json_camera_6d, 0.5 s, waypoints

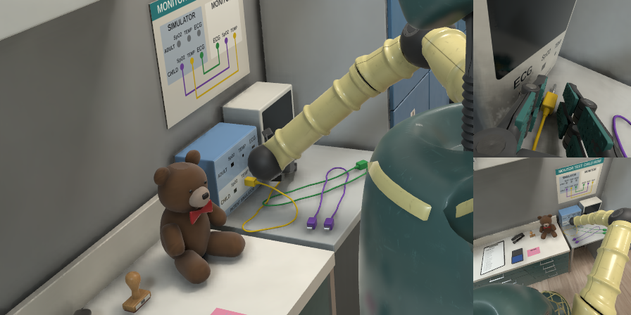R 131 9 2084, 27 -1 96, 96 2 -27, 26. Base. Camera 905, -10 -91 -41
{"arm": {"position": [0.131, 0.009, 2.084], "rotation": [0.014, -1.000, -0.018, 0.963, 0.019, -0.270], "gripper": 0.026}, "base": [0.000, 0.000, 0.000]}

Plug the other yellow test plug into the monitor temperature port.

{"arm": {"position": [0.134, 0.017, 2.094], "rotation": [0.014, -1.000, -0.018, 0.963, 0.018, -0.268], "gripper": 0.026}, "base": [0.000, 0.000, 0.000]}
